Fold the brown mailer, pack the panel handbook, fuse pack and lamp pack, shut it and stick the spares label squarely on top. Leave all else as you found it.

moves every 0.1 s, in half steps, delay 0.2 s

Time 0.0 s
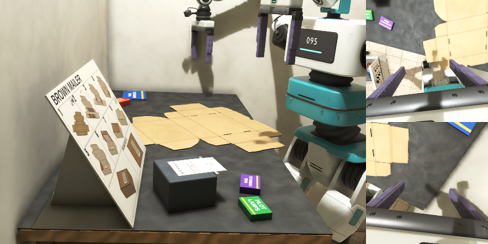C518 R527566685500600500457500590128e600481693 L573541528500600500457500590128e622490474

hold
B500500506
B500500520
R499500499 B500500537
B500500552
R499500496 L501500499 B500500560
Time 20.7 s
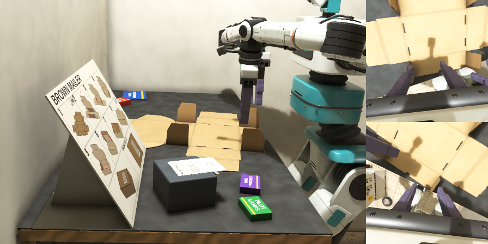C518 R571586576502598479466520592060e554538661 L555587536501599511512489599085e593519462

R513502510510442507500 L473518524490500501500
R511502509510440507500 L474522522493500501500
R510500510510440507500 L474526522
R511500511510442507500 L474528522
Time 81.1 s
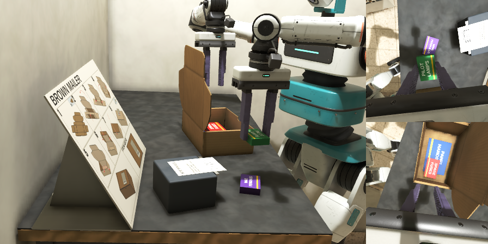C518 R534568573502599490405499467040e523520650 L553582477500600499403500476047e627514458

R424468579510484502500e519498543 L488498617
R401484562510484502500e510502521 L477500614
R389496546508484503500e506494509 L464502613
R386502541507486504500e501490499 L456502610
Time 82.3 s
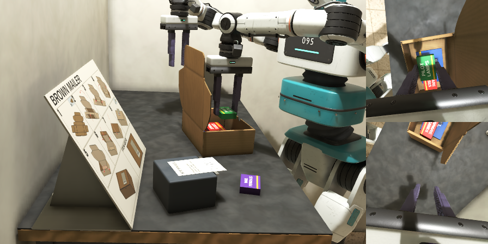C518 R502559598500600500414500448040e529518664 L541583531500600500403500476047e598511483

L504560499500498500500e496522496
L504574499e494526497
L503570500
L500556500
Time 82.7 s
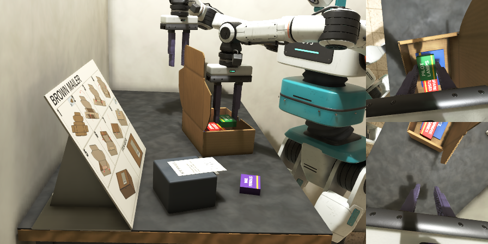C518 R502559598500600500414500449040e529518664 L541590531500600500403500475047e598514482

L500544500
L500530500
L500518500500500500510
hold
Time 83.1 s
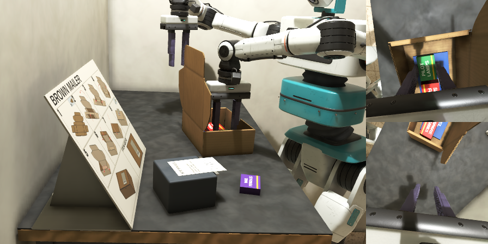C518 R502559598500600500414500449040e529518664 L541604531500600500403500475047e596520482

L500502500
hold
hold
hold
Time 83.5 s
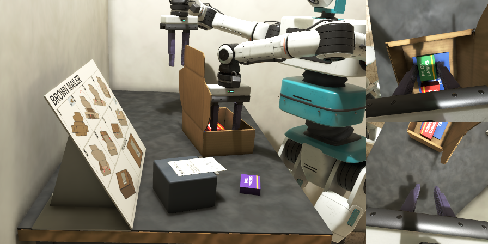C518 R502559598500600500414500449040e529518664 L541605531500600500403500475057e596521482

R502488484500504503494e499484490 L500446500
R503476469499510504500e496472479 L501392499500500500477
R506470463499510504500e495472474 L504370487
R508472465499510504500e495474472 L510380473500500500500
R505474462499512504500e498472475 L522394448500500503500
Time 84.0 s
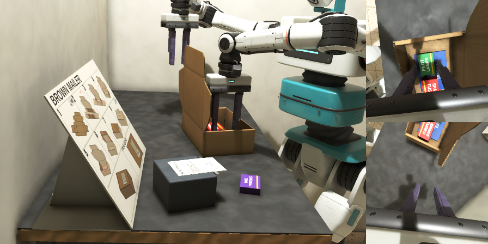C518 R502556595498600499413498452034e528515661 L541594531500600500403500475057e598515482

R506478460499512504500e499470473 L534408426499500504500
R508480459499510504500e499474473 L538414413499500504500
R506480460499510504500e498480472 L535414413499500504500
R505482459496510504500e496482470 L523412414497500506500
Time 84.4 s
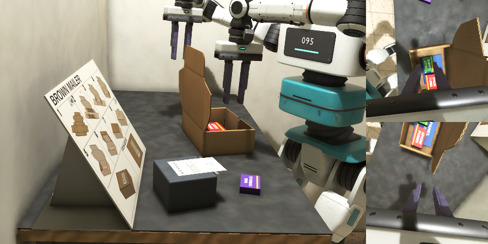C518 R504551588496600499409496458034e528509655 L545572523498600500403498475034e608504475

R506486458496510504500 L501418421497500506500
R506494458499512504500 L451440453497500506500
R505498456499512504500 L401466484497500506500
R505500456499510504500 L375486509496500504500
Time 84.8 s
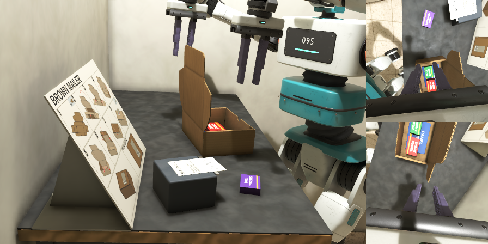C518 R505547579492600497407492465034e527505649 L551553504493600499403493475034e620499468

R506500460497510503500 L378498521496500504500
R506498475 L425504517
L470504507
hold
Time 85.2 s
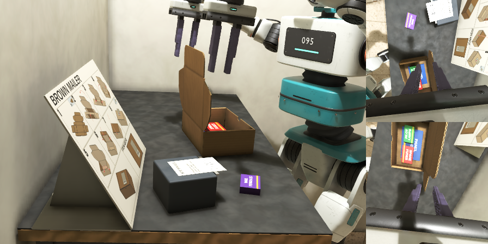C518 R507547569489599497404489474034e526503641 L528546502490599498404490475034e604499483

R500500500 L499502501
hold
hold
hold
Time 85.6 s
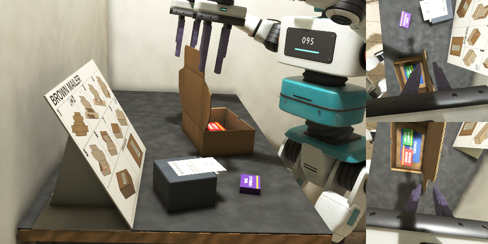C518 R507546567489599497404488475034e526503640 L524547503489599497404488475034e602499486

L499500501
hold
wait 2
R501540499504500487500 L501540499504500485500
R503578497507500473500e485532481 L503578497507498473500
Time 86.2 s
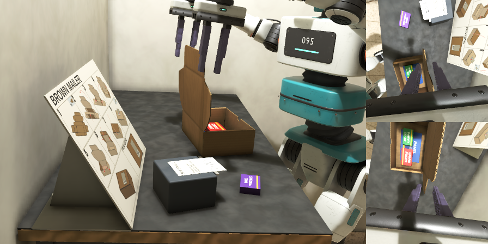C518 R507547568489599497404488475034e526503640 L524547503489599497404488475034e602499486

R499586496506500477500 L500586497506498480500
R500564497 L501566499502500493500
R504532501 L506534500
R501510501 L501510501
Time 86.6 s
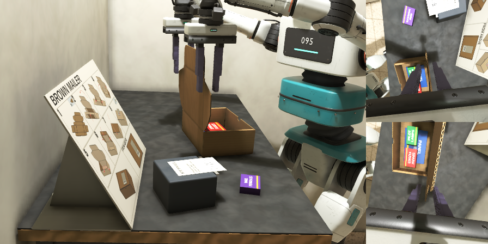C518 R507559567502600501403502475034e524508638 L524559503501600501403502474034e596506489

hold
R500500500500500500466 L499500499500500500466
hold
hold
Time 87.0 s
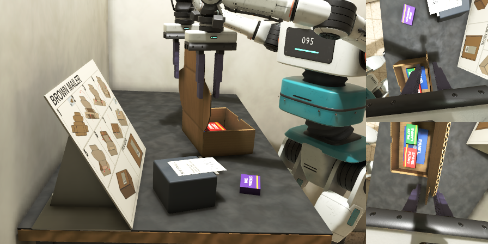C518 R507564567502600501403502475034e523510639 L524564502502600501403502475034e596508487

hold
hold
hold
hold
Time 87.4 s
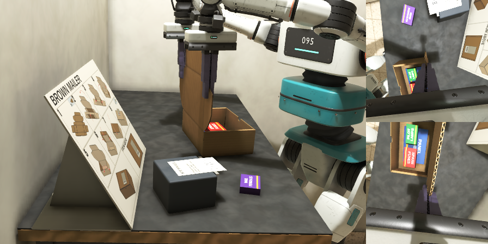C518 R507564567502600500403502475002e523510639 L524564502502600500403502475002e596508487

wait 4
L503498500
hold
hold
R501500501
R503500500500504500500 L500500500500496500500
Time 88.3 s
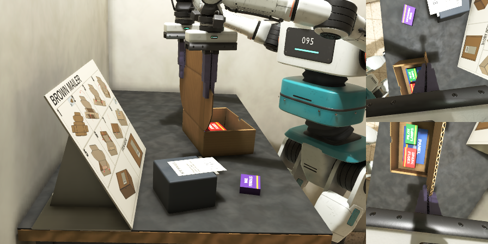C518 R508564567502600500403502475002e523510639 L525564502502600500403502475002e596508487

R503500494500520500500 L506498494500474500500
R504500485500540500500 L513498490500450500500
R506500475500558503500e503486483 L523498486499428504500
R510500468498570507500e506482483 L529500486498412507500e542478457
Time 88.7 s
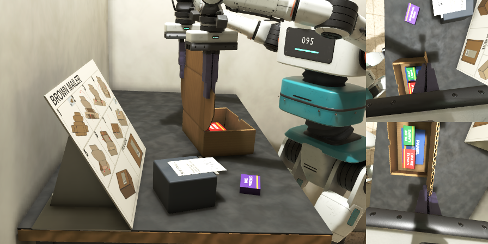C518 R508564567502600500402502481002e523510638 L525564502502600500406502467002e597508487

R516502465494578511500e504484487 L531500489498402513500
R520504464490580515500e504486490 L533502493500396517500
R523508464484580518500e507482499 L534506501502398525500
R526510464477578522500 L534508503502400531500
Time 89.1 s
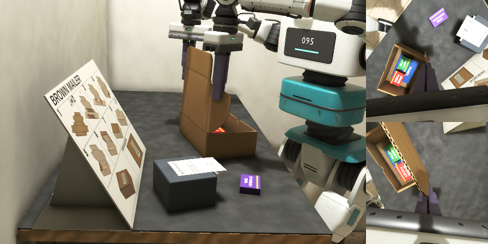C518 R510564561496600499405497530002e524507635 L531564499496600499442497419002e605504478

R529516467470570524500 L532512505504410538500
R526520469466560528500 L532518508504420544500
R524526474463548531500 L534524506501432550500
R524532476460532536500 L537530503498446552500
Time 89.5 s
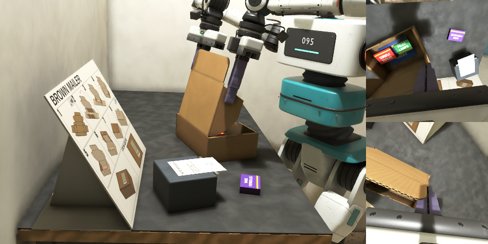C518 R515566553477597490437493577002e525503635 L538566499476597490512493401002e619498469

R520536481463516539500 L535534499491462551500
R516540482468502542500e493512470 L533538496484476546500
R509542486474496542500e489518457 L526540495480486542500
R507540490478494541500 L521540496477492539500
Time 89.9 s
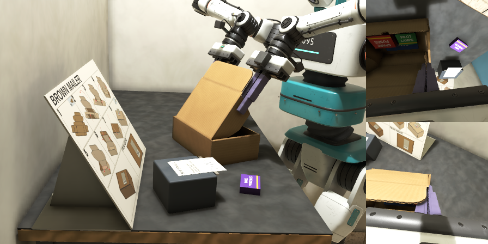C518 R521572548448581473458503591002e525503633 L546572500448581473551504414002e629496465

R506536497482494534500 L514532500478496532500
R506530503484498527500 L507524504484498527500e436538526
R499508501499500504500 L499504501497500503500e489500508
R490480496516500479500 L492480494512500475500e551456487
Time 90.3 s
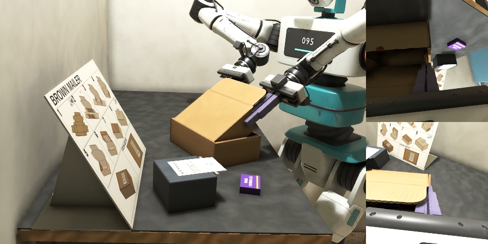C518 R523581546427553457452506588002e523509622 L551581500427553457554505416002e617503468

R485466493526498464500 L485462490520502461500e581440480
R480464491525498462520 L482460490520502461520
R485474493516498473500 L485470493513502473500
R493488496506498489500 L493486498
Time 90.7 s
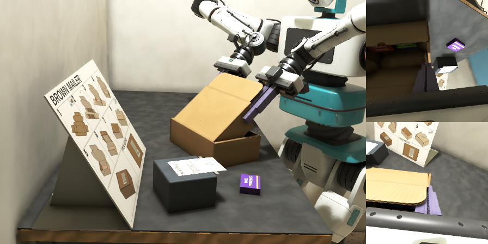C518 R522577545435565462452503588002e525505627 L550578499436566462554503416002e624497467

R499496496500500497500
R500498497
hold
L501500499
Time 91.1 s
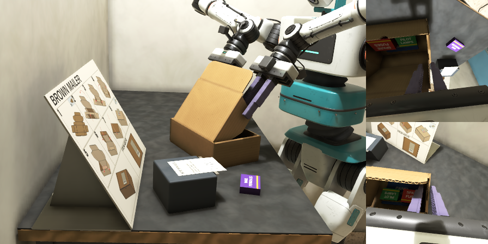C518 R520574545444576467451502587022e526502631 L547574498444576467553502415023e629494466

R514478509 L523476506
R532452522 L549444514
R532442542e519468543 L557438490503500497500
R513450562e520480572 L542456451506500489500
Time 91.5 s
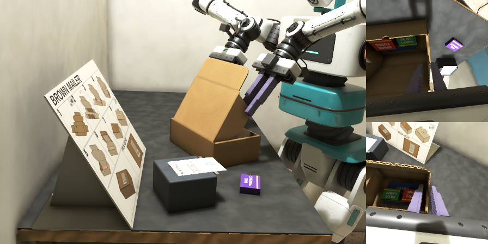C518 R522571546444576466451503587022e526501632 L551571499444576467553502415022e630493466

R500452561504500496500e520488578 L498484432510502479500
R502440548509498492540e523486564 L447504434516502471540
R511430528510498487540e523476536 L417518444518502466540
R521426507512498486540 L410522453516504465540
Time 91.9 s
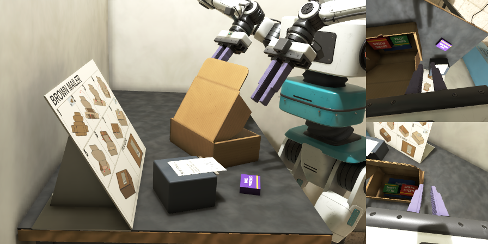C518 R525559558445577467451502587022e530497645 L555563489452583472552502415022e645492461

R534434484512496486540 L407530476516502468540
R546448461510496487540 L404540501516502473540
R549468444507500487538 L406548521512502478538
R549484436504500490500e515464418 L410552531509500480500
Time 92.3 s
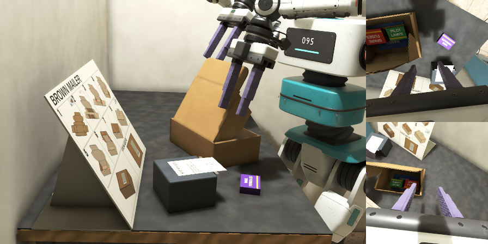C518 R531544557454584472449500586062e534491648 L535568482474595485552500414062e627497465

R548496431504500493500 L420560544509500483500
R545502429504500493500 L434572553510500485500
R544508424503500492500 L452584557507500487500
R541512424502500493500 L469594560504500490500
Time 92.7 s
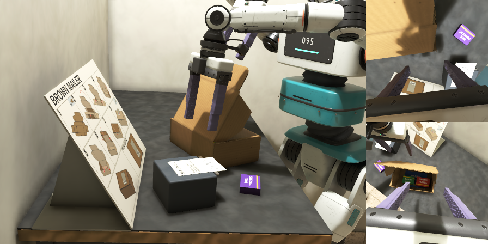C518 R542541544460589477449499586099e538483630 L517580489489599494551500414101e601508480

R531512445501498496500 L485572548
R513506476 L495532521
R501500496 L499504504
L500500500500500500500
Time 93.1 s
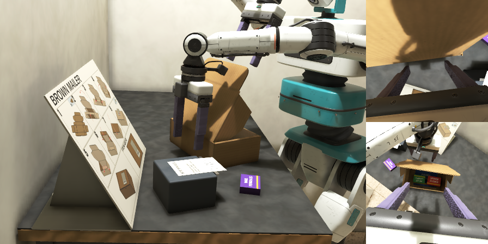C518 R549543531464591479449499586100e541482613 L512596499496600498551500414101e589522494

L500500500
hold
hold
R465480478500502500500e503500494 L513502507500502500500
R433466459e503504483 L521504513
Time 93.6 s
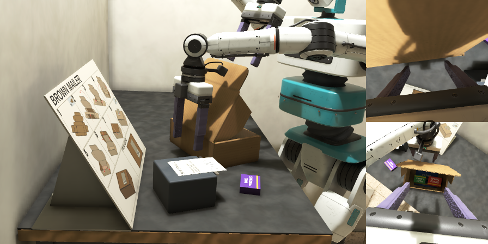C518 R549543530464591478449500586100e541482612 L512596500496600498551500414101e589522494

R444482465 L515504507
R472510483 L506500503
R486520494
R492518497
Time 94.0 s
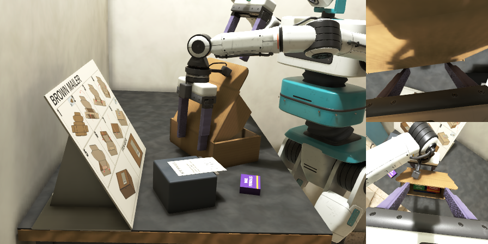C518 R540539524464591479450500586100e541483610 L515597501495600497550500414101e591520490

R499514499
R503514500
R503518500499500501500
R504522501
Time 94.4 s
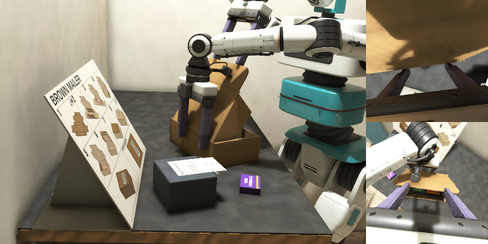C518 R538542524463591479449500586100e540484609 L515597501495600497550500414101e591520490

R506526503
R507530504500500500500
R513538507499500501500
R518548510499500501500
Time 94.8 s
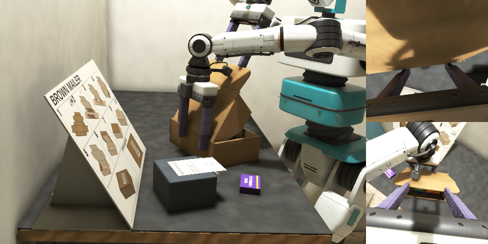C518 R540544525462590478449500586100e540484610 L515597501495600497550500413101e591520490

R521564510499500501500e496506499 L500502500
R521576510497500503500
R515574507
R511564506501500499500
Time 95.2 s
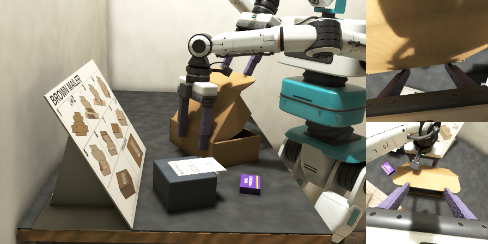C518 R545552527460589477450500586100e539485610 L515597501495600497550500413101e591520490

R506556503506500489500
R503552500512500480500
R499552499515500475500
R496554499515500472500e478542488
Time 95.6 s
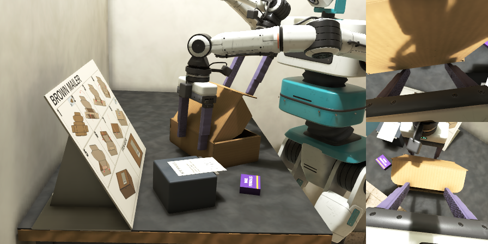C518 R548564529460589477450500586100e537489608 L515597501496600497550500413101e591520490

R493554496515500472500e480542486
R493552496515500475500
R497548500513500479500
R501540501509500483500 L499496501
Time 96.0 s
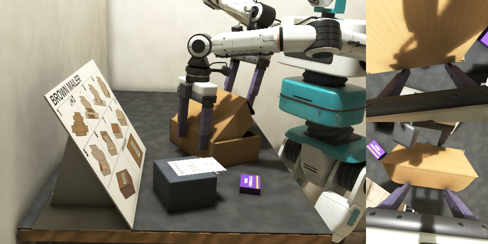C518 R547576529480597488450500586100e533497605 L515597501496600497550500414101e591520490

R506536503507500487500 L496466499503500494500
R507534504506500489500 L499430499506500489500
R506530503504500493500 L529416516510500485500
R503526503 L563422536512500480500
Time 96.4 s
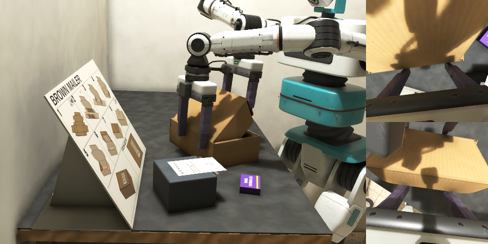C518 R548585529494600497450500586100e530505602 L514594501497600498550500413101e590520492

R501516501 L574438542507500487500
R500506500 L569464539503500494500e542450454
L552500528
L532526516
